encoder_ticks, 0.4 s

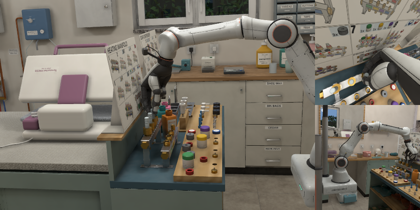R joints 11 25 73 -22 73 23, 733 -85 1039, -7 40 -92, 65 -68 -34, 11, tips 21 51 176, 32 81 176, 9 87 179, -14 61 80, -32 59 72. Torso joints 441. Base. Camera 450 1349 1435, 17 -95 -25, -98 -17 -5
2168,2330,2877,1795,2876,2304,11,21,51,176,32,81,176,9,87,179,-14,61,80,-32,59,72,441,0,0,2048

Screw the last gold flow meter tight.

2158,2322,2889,1762,2877,2398,0,23,71,169,32,77,175,8,76,173,-14,58,86,-29,57,77,442,0,0,2048
